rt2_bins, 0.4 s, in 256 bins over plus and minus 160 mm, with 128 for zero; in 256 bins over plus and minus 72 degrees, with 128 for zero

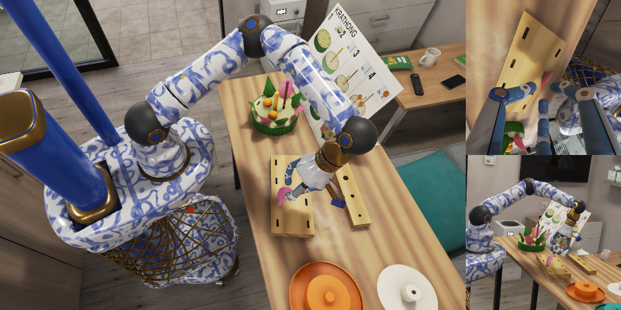R 326 -285 113, -30 18 -94, -79 50 35, 27, tips 0 -22 147, 18 11 146, -19 11 147. Base. Camera 55 -512 795, 23 49 -84, 88 -48 -4

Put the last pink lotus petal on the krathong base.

0 114 137 101 129 129 126 206 128 128 128 128 128 128 128 128 128 128 128 128
